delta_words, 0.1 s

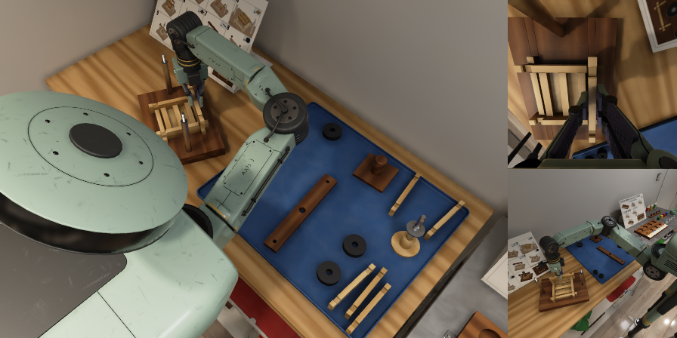R -153 952 913, 1 100 0, 95 -1 32, 11. Base. Camera 1046, 2 82 57, 100 -2 0

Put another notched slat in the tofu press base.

R down 6 tipaway 0 close 11 B500500500
